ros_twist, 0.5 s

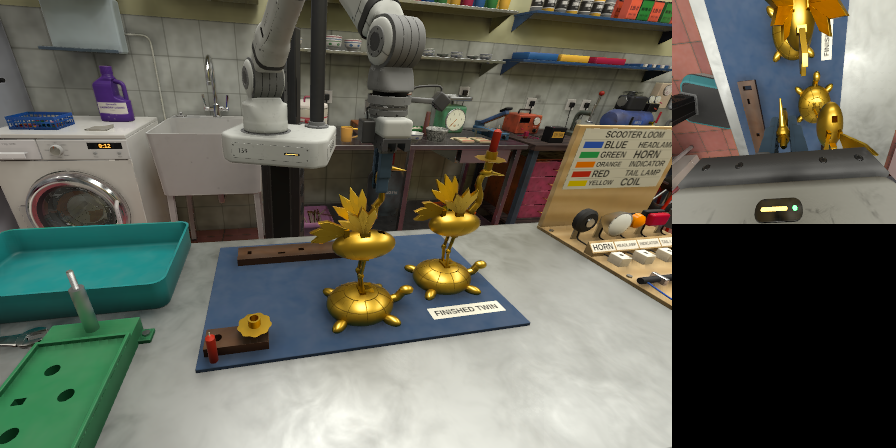R 567 372 217, -1 1 -100, 96 30 0, 13. Camera 1118 340 408, -89 -7 -45, -11 99 5

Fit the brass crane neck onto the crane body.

twist: {linear: {x: 0.156, y: 0.015, z: 0.072}, angular: {x: 0.05, y: 0.02, z: -0.01}}
gripper: {position: 0.000}
